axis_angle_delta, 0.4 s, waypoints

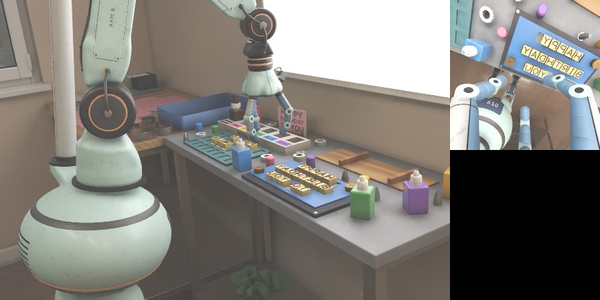R 316 -94 145, 0 1 -100, -14 -99 -1, 69, tips 0 -42 147, 37 21 147, -37 21 147. Base. Camera -303 -1029 471, 45 84 -31, 86 -50 -9

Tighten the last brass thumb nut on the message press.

position: -0.1 -0.7 0.5; rotation: -0.82 0.57 0.01 0.3; gripper: 6.9; thumb: 0.0 0.0 0.0; index: 0.0 0.0 0.0; middle: 0.0 0.0 0.0
base: 0.0 0.0 0.0
